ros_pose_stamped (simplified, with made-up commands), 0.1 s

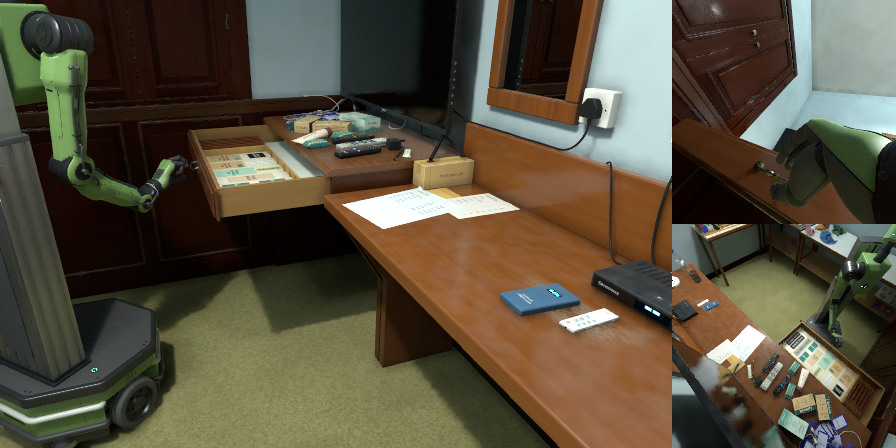R 480 -108 716, 96 -10 -28, 28 2 96, 27, tips 16 26 124, 24 67 126, 6 67 125, -10 40 66. Base. Camera -802 -1340 1226, 83 39 -39, 43 -90 0
pose: {position: {x: 0.4799, y: -0.1079, z: 0.7162}, orientation: {x: 0.581, y: 0.549, z: 0.390, w: 0.457}}
gripper: {position: 0.0268}
thumb: {thumb_x: 0.0155, thumb_y: 0.0256, thumb_z: 0.1239}
index: {index_x: 0.0238, index_y: 0.0675, index_z: 0.1256}
middle: {middle_x: 0.0062, middle_y: 0.0673, middle_z: 0.1253}
ring: {ring_x: -0.0098, ring_y: 0.0405, ring_z: 0.0661}
base: {forward: 0.0000, left: 0.0000, turn_left: 0.000}

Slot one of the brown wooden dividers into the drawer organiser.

pose: {position: {x: 0.4807, y: -0.1086, z: 0.7231}, orientation: {x: 0.581, y: 0.549, z: 0.390, w: 0.457}}
thumb: {thumb_x: 0.0154, thumb_y: 0.0257, thumb_z: 0.1239}
index: {index_x: 0.0235, index_y: 0.0675, index_z: 0.1259}
middle: {middle_x: 0.0063, middle_y: 0.0671, middle_z: 0.1252}
ring: {ring_x: -0.0098, ring_y: 0.0405, ring_z: 0.0662}
